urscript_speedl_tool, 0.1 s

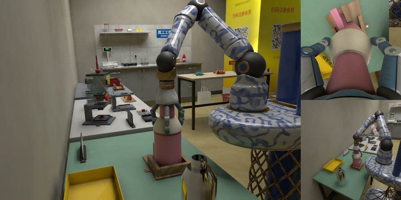R 58 292 827, 0 100 0, 82 0 -58, 105, tips 0 -62 147, 52 28 146, -53 30 146. Base. Camera 475, -1 22 98, 100 4 0

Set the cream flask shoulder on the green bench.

speedl(in_tool([-0.005, -0.007, -0.002, -0.01, 0.00, -1.34]), a=5)
rq_move(93)
set_thumb([0.000, 0.000, 0.000])
set_index([0.000, 0.000, 0.000])
set_middle([0.000, 0.000, 0.000])
set_base([0.000, 0.000, 0.00])
